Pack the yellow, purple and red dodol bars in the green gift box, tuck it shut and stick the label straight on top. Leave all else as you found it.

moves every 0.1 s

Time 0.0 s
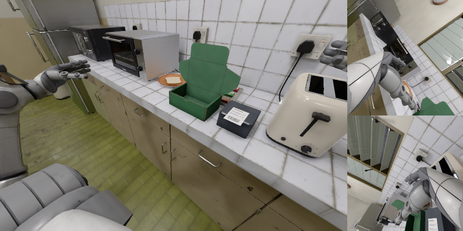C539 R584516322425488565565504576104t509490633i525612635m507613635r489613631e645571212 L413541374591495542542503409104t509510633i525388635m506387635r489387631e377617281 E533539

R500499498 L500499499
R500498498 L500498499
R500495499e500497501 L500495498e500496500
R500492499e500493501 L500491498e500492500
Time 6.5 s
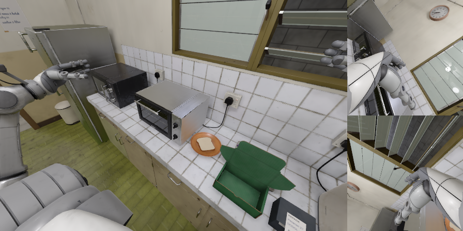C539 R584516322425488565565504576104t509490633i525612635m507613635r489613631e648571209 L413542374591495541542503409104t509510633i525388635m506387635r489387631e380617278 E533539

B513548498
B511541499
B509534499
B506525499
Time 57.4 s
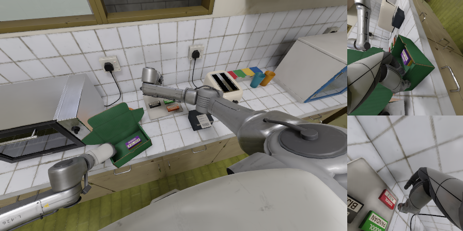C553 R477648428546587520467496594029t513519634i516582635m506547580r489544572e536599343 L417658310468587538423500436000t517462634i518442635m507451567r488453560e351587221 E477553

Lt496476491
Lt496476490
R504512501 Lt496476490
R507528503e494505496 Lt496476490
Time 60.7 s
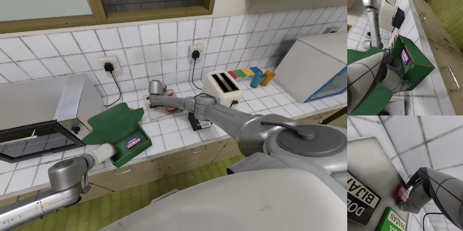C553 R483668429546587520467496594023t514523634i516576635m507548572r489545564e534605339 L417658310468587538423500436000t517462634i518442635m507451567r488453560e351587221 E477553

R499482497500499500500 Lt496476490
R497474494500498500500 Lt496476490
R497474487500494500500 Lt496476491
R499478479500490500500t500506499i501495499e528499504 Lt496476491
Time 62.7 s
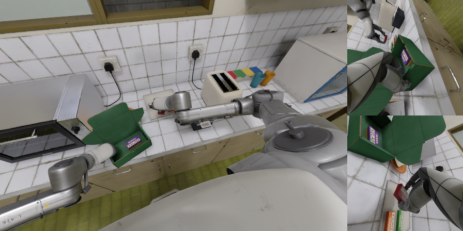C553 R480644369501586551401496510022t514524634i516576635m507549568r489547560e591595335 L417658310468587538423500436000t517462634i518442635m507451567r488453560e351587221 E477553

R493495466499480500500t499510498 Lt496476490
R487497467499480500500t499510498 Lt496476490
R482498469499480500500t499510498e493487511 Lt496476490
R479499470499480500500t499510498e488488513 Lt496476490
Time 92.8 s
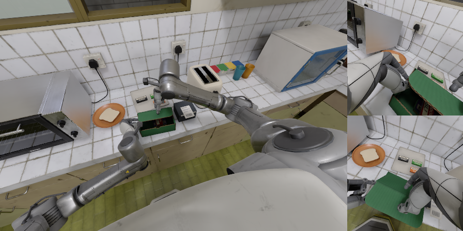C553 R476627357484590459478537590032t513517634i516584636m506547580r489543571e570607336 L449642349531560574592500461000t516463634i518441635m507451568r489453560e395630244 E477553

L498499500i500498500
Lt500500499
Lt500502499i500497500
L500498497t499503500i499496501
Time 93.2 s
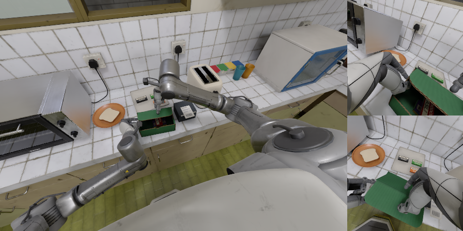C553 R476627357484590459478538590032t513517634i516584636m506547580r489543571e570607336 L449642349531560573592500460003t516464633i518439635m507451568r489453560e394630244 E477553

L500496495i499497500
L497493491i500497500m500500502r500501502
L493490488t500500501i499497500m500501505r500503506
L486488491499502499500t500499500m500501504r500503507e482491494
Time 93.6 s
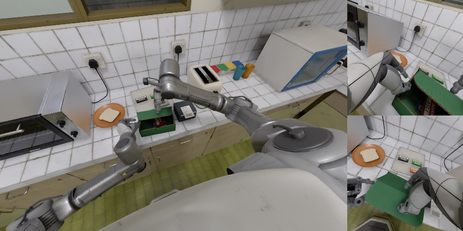C553 R476627357484590459478538590032t513517634i516584636m506547580r489543571e570607336 L447640346532560573592500460006t516466634i517435635m507452571r489455564e393630242 E477553

L480489498498505499500t500499500i499498500m500501507r500502507
L479493511496509499500m500500505
L482497522495513498500m500499504r500500503
Rt500500499 L485499529494515497500m500500502r500500502e471469516
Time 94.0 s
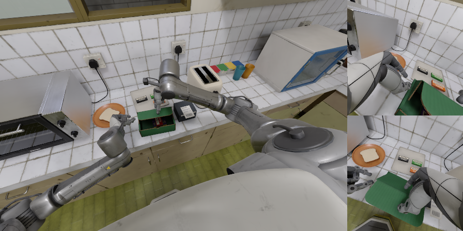C553 R476627358484590459478538590033t513517634i516584636m506547580r489543571e570607336 L440638352543563564585495447006t516466634i517433635m507452577r489457570e382622243 E477553

L486501533493516497500m500500502e471465521
L488502534493517498500m500500502e476464525
L490502534493517498500m500500502
L496504533492517497500m500500502
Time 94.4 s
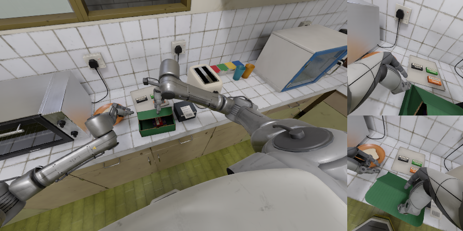C553 R476627357484590459478538590032t513517634i516584636m506547580r489543571e570607336 L436639365558567545570486430006t516466634i517433635m507453579r489457571e373609252 E477553

L503506532492517497500
L511509530493517497500
Rt500500501 L517511528493517498500
L519512528493517498500e510465545
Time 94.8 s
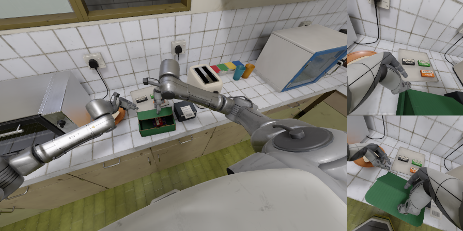C553 R476627357484590459478538590032t513517634i516584636m506547580r489543571e570607336 L441643375569568525553477418006t516465634i517433635m507453580r489457571e372597266 E477553

L521512528493517498500
L523513526493516498500
L529514522494514498500
L534515517495511499500
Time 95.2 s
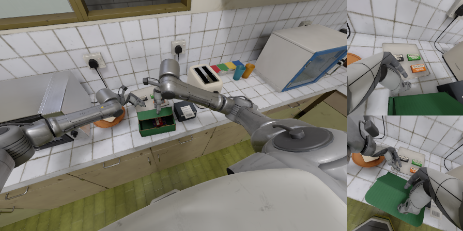C553 R476627357484590459478538590032t513517634i516584636m506547580r489543571e570607335 L452650386575566500530466411006t516465634i517433635m507453580r489457571e381583284 E477553

L536516512496509500500
L530513507498507500500
L521509503499504500500
Rt500500499 L510504500e513499509
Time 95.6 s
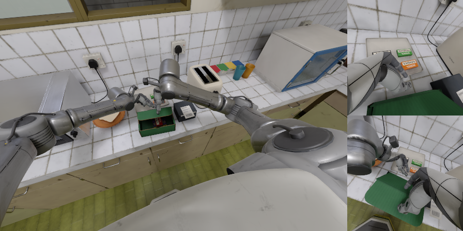C553 R476627357484590459478538590032t513517634i516584636m506547580r489543571e570607335 L462655388575565492522463410006t516465634i517433635m507453580r489457571e393583293 E477553

Le507499506
L499499499500500500500
hold
L500499498
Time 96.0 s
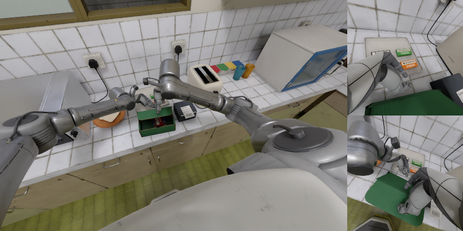C553 R476627357484590459478538590032t513517633i516584636m506547580r489543571e570607335 L464656389575565491522463410006t516465634i517433635m507453580r489457571e394582294 E477553

Rt500500501
hold
hold
L499499497
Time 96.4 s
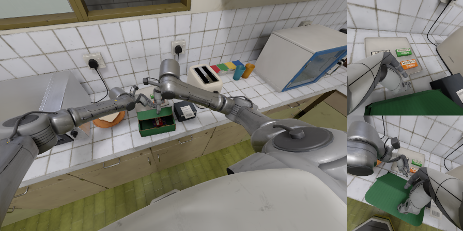C553 R476627357484590459478538590032t513517634i516584636m506547580r489543571e570607335 L464656389575565491522463410006t516465634i517433635m507453580r489457571e394582294 E477553

hold
hold
L500498497
hold
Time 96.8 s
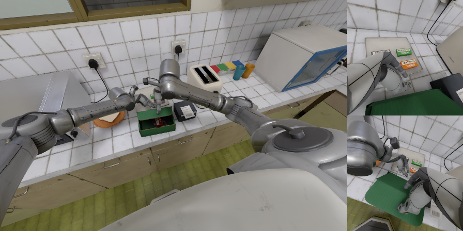C553 R476627357484590459478538590032t513517634i516584636m506547580r489543571e570607335 L463655388575566491522463410006t516465634i517433635m507453580r489457571e393582294 E477553

hold
L502500497
R501499499501501501500t500499499 L503500495
R502499499502501501500 L505501493
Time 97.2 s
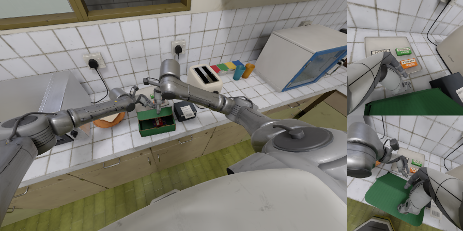C553 R476627357483590459478537590033t513517634i516584636m506547580r489543571e570607335 L464656387575566491522463410006t516465634i517433635m507453580r489457571e393582293 E477553

R502499498504501501500 L506501492
R501499497506501501500 L507502491500501500500
R501500497507501501500 L505501492
R501502497508500502500 L504500494
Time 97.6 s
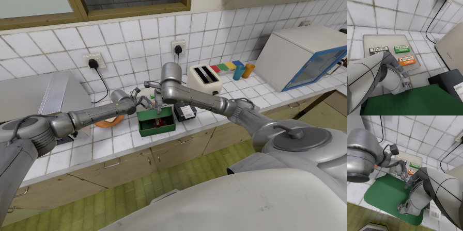C553 R477627357481593467479529593033t513516633i516584636m506547580r489543571e572608334 L466657385575566491521463410006t516465634i517433635m507453580r489457571e393584293 E477553

R500503497509500502500t500500501
R500503496511500503500t500501501
R501504496513500503500 L501499498
R501505496514500503500
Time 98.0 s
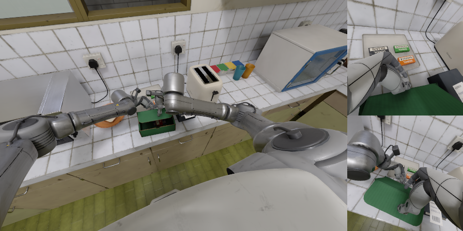C553 R477628357478596483478513597033t513516634i516584636m506547580r489543571e575611331 L467657385575566491521463410006t516465634i517433635m507453580r489457571e393584292 E477553

R501505496515500504500t500502500
R500506496515500504500e511509487
R500507496516500504500e511510486 Lt500501500
R500509496516500504500 Lt500502500
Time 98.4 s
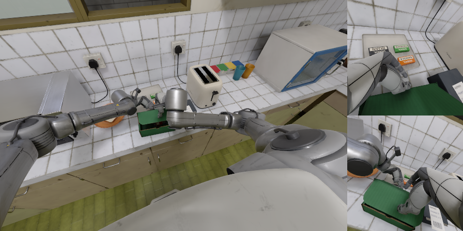C553 R477631357473596503478490597034t513515634i516584636m506547580r489543571e579615326 L467657385575566491521463410005t516464634i517433635m507453580r489457571e393584293 E477553

R500511495516500504500t501503500
R500513495516500504500t501504499 Lt500502501
R500514496515500504500
R500515498512500503500 Lt500502501
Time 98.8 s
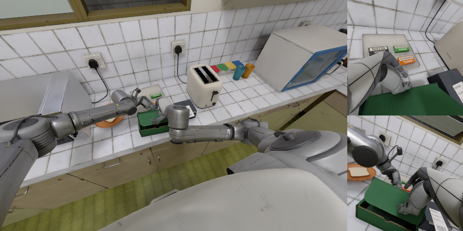C553 R477635356468592523479470593032t513517634i516584636m506547580r489543571e583620317 L467657385575566491521463410005t516465634i517433635m507453580r489457571e393584293 E477553

R499515500509500502500 Lt500503501
R499515502
R499512503503500501500e503501497
R499510503t500501501
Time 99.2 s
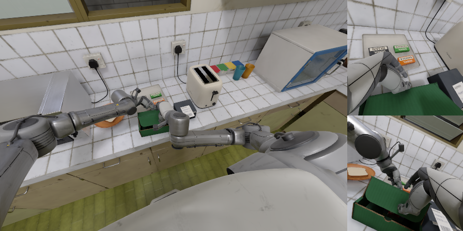C553 R477639357467590528479464591032t513517633i516584636m506547579r489543571e585623313 L467657385575566491521463410005t516465634i517433635m507453580r489457571e393584293 E477553

R499507502m500500502
Lt500504500
Rr500500501
hold
Rt501503500
R499502500 Lt499504501
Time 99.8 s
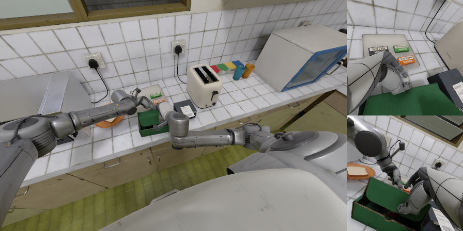C553 R476641357467590529479463591033t513516634i517584636m506547581r489544571e585623313 L467657385575566491521463410006t516465634i517433635m507453580r489457571e393584293 E477553

R499503500t501504500
R500504499
R500506499499500500500
R500508498499501500500
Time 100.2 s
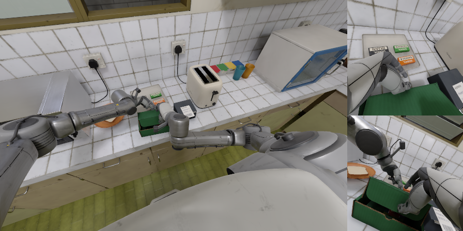C553 R477642357467590529479463591032t513517634i517584636m506547581r489544571e585623312 L467657385575566490521463410006t516465634i517433635m507453580r489457571e393584293 E477553

R500508497499501500500 Lt499505501
R500507496499501500500
R500505496498500500500
R500504496498500499500t500500499i500503500
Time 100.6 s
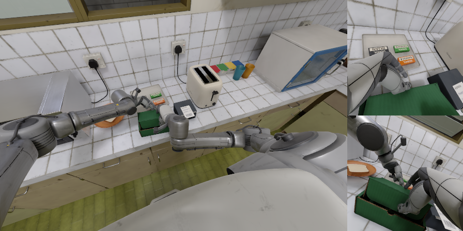C553 R477645356467591526480466592032t513517634i517584636m506547581r489544572e585624311 L467657385575566490521463410006t516465634i517433635m507453580r489457571e393584293 E477553

R500503496498500499500t500496500i500507500
R500502495498500499500t499492500i500509500
R501501494498500500500t499492500
R501501494497500500500r499499500
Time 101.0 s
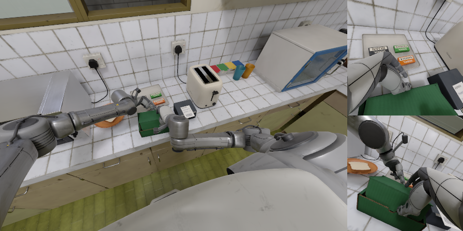C553 R477646354468592523479469593044t512510634i516593636m506547581r489544571e585624310 L467657385575565490521463410009t515468635i517433635m507453580r489457571e393584293 E477553

R501501494t500498500
R501503494 Lt500500501
R502506493501500500500 Lt501498500
R503508492502500500500 Lt501496499
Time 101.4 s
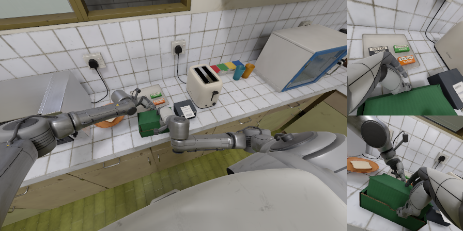C553 R478647352468592522479471593046t512508634i516594636m506547581r488543571e586625309 L467657385575566490521463410010t515469635i517433635m507453580r489457571e393584293 E477553

R504511492504500501500r501500501e506502492
R503513493504500501500 L500499498
R502514494503500501500
R501513496i499497500
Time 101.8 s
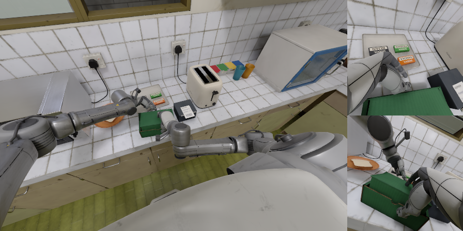C553 R479651350468591526479466592048t512508634i517597636m506547581r489543572e588626306 L467657385575566491521463410006t516466634i517433635m507453580r489457571e393584293 E477553

R501512497r500500499
R500510498i499495500
R500509499
R500506499i499495500
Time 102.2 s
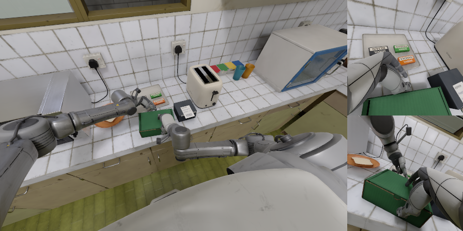C553 R479656349467591527479465591047t512508634i516596635m506547581r489543571e588627303 L467657385575566491521463410006t516466634i517433635m507453580r489457571e393584293 E477553

Ri499495500
R500502499i499494500
hold
hold
R501498499i500495500 L498497500
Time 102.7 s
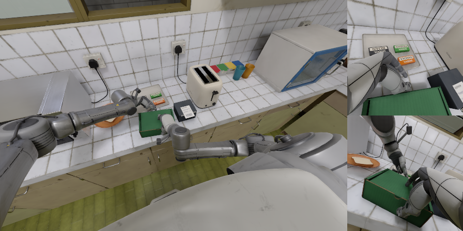C553 R479656349467591527479465591047t512508634i516595635m506547581r489543571e588627303 L467657385575566491521463410006t516466634i517433635m507453580r489457571e393584293 E477553

R501493498500500500500t501503500i500494500 L496495501
R504485496503500501500t501507500i500492500 L492491502501500501500
R508480493507499502500t501510500i500492500e510495499 L488488502503501502500
R516482489512499503500t502510500i500490500e520494491 L485484500506502505500
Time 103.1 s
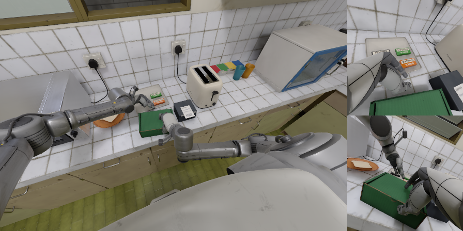C553 R481651348466589531479461590036t513514634i516586635m506547581r489543571e591627302 L464654386574567491521464409006t516466634i517433635m507453580r489457571e391582292 E477553

R523486487516498504500t501509500i500490500 L484482497509503507500
R532491487518498504500t501507500i500489500 L484480494512504509500
R539494489519498504500t501507500i500489500e543482475 L483481492514504510500
R543499492519498505500t501508500i500495500e544475479 L483482489514504510500
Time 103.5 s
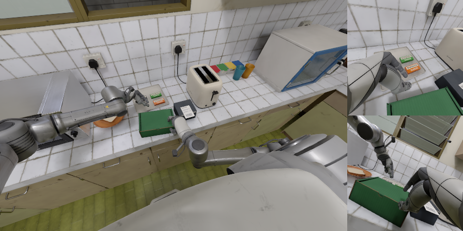C553 R495646344460575552480437575018t514525634i516572636m506547581r489543571e605622293 L456646385563578501520485403006t516466634i517433635m507453580r489457571e383581288 E477553

R545503497518497505500t501509500i500495500e542470485 L483484485514504509500
R546508506516497504500t500501499i500496499m500500499e536468493 L482487481514504509500
R546512515513498503500t500504499i501490498m500500497r500501498e528468501 L482489477514504510500
R545514522511499502500t500501500i500498500m500501500r500501500e520471507 L481490476514505510500
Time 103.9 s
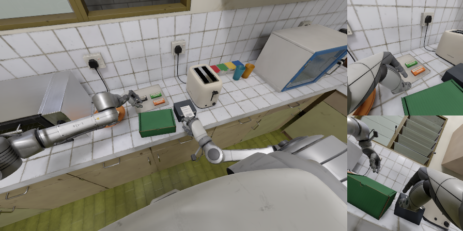C553 R514649349454560565482422559008t515531633i517565634m507547579r489544570e620609290 L448641378551585514515507401006t516466634i517433635m507453580r489457571e374586277 E477553

R542515524509499502500t500502501m500500501r500500501 L481491475514505510500
R532511520507499501500t499499501 L482492476513504509500
R521507513505499501500t500504499i500496499m500500499r500500499 L484492478512504508500
R510503505t500502500i499501500m500501500r499500500 L487494483509503506500
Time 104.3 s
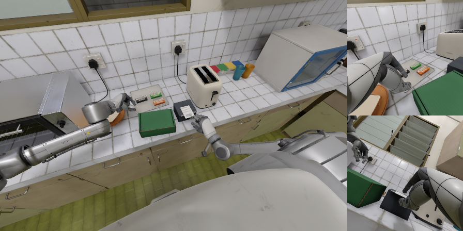C553 R526653356452553570482416551007t516533634i517565635m507547579r489544571e625602292 L440638370541587527507526404006t516466634i517433635m507453580r489457571e367591264 E477553

Rm500500501r500500501 L491496489506502504500
Ri500503501m500500501r500500501 L496499494
hold
hold
hold
